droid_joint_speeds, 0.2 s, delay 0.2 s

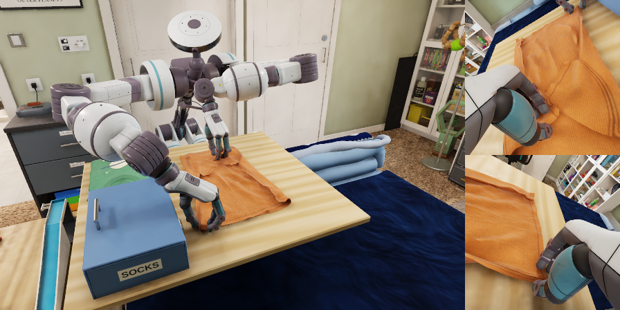R joints -40 128 71 73 125 -55 -44, 896 -351 881, 1 0 -100, 58 81 1, 22, tips 22 36 153, 30 77 155, 6 80 154. L joints 138 17 -95 127 67 -96 114, 559 -121 885, -6 -1 -100, -99 -9 6, 19, tips 22 -39 154, 30 -79 155, 6 -78 154. Torso joints 269. Base. Camera 1467 -596 1407, -76 46 -46, 53 85 -2

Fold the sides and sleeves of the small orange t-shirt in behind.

[-0.01, 0.03, 0.00, -0.03, 0.00, 0.00, 0.01, 0.92, 0.000, 0.008, 0.000, 0.000, -0.017, -0.004, 0.000, -0.012, 0.000, 0.00, 0.01, 0.00, -0.01, -0.01, 0.01, -0.02, 0.97, -0.005, -0.014, 0.000, 0.000, 0.024, 0.000, 0.000, 0.015, 0.000, 0.000, 0.000, 0.000, 0.00]
